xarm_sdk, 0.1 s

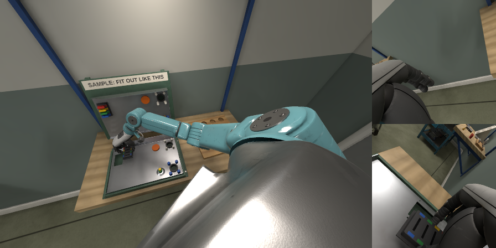R 536 -129 79, -1 0 -100, 56 83 -1, 22, tips 15 22 124, 15 72 125, 7 45 62. L 362 302 255, 0 0 -100, -100 0 0, 96, tips 15 12 123, 21 -106 124, 4 -106 125. Base. Head -50 46. Camera 84 -61 634, 45 -53 -72, -76 -65 0
right.set_servo_cartesian([536.4, -128.7, 78.6, -179.6, -0.3, 145.7])
right.set_gripper_position(194)
right.move_thumb(14.9, 21.5, 124.4)
right.move_index(15.0, 71.9, 125.0)
right.move_middle(6.8, 44.9, 62.3)
left.set_servo_cartesian([361.8, 302.2, 254.7, 179.9, 0.0, -90.0])
left.set_gripper_position(850)
left.move_thumb(15.2, 12.0, 123.1)
left.move_index(21.2, -105.7, 124.2)
left.move_middle(4.1, -106.2, 125.3)
base.move(0.0, 0.0, 0.0)
head.move(-49.8, 46.0)

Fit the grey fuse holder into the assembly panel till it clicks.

right.set_servo_cartesian([562.7, -86.9, 76.6, -179.9, -0.1, 145.6])
right.set_gripper_position(57)
right.move_thumb(17.3, 48.9, 115.6)
right.move_index(18.5, 43.5, 115.9)
right.move_middle(6.8, 44.9, 62.2)
left.set_servo_cartesian([361.8, 302.2, 254.6, 179.8, -0.1, -90.0])
base.move(0.2, 0.0, 0.0)
